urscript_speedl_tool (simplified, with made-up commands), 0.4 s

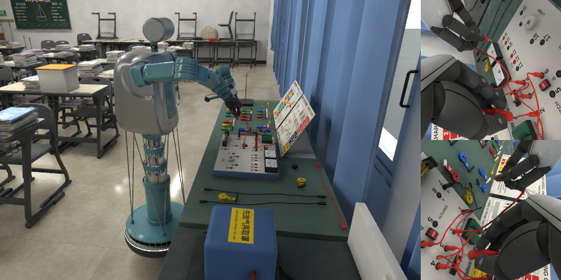R 139 512 1564, 42 89 -17, 38 0 93, 5, tips 15 36 124, 24 55 125, 6 56 125. L 160 512 1725, 45 89 6, -13 0 99, 4, tips 15 -35 124, 24 -55 126, 6 -54 125. Base. Camera 759, 0 39 92, 100 0 0

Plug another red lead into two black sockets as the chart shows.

right: speedl(in_tool([0.006, 0.020, 0.017, 0.04, 0.00, 0.09]), a=5)
right: rq_move(255)
right: set_thumb([0.000, 0.000, 0.000])
right: set_index([0.000, 0.000, 0.000])
right: set_middle([0.000, 0.000, 0.000])
left: speedl(in_tool([-0.007, 0.015, 0.020, 0.00, 0.00, 0.00]), a=5)
left: rq_move(255)
left: set_thumb([0.000, 0.000, 0.000])
left: set_index([0.000, 0.000, 0.000])
left: set_middle([0.000, 0.000, 0.000])
set_base([0.000, 0.001, 0.000])
